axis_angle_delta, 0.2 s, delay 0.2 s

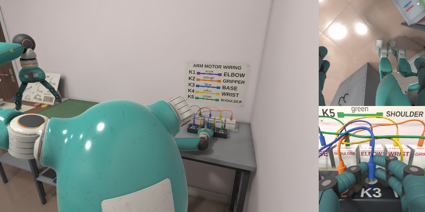R 341 -646 881, 70 -71 0, -71 -70 6, 5, tips 0 -12 145, 12 9 146, -12 10 147. L 366 244 1179, 0 0 -100, 0 -100 0, 126, tips 0 75 145, 12 -74 147, -12 -74 147. Base. Camera -541 104 1453, 85 -39 -36, -42 -91 -1

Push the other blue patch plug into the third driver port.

right position: 0.0 0.0 -1.7; rotation: 0.76 0.65 0.04 0.5; gripper: 0.0; thumb: 0.0 2.4 -1.3; index: 0.0 -1.9 -0.9; middle: 0.0 -2.1 -1.0
left position: 0.0 -0.1 0.0
base: 0.0 0.0 0.0
